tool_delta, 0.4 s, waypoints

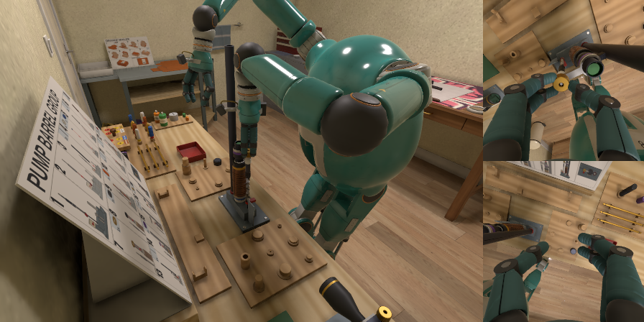R -148 283 815, -18 96 -20, -75 0 66, 45, tips 0 -32 145, 12 30 147, -12 30 147. L 15 356 614, -1 100 1, 3 -1 100, 14, tips 0 14 145, 12 -18 146, -12 -15 145. Base. Camera 617, -1 54 84, 100 1 0

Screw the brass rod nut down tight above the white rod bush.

R501500500500500500501t500500500i500501500m500501500 L501498500500500571486t500476488i500521491m500516493 B500500500
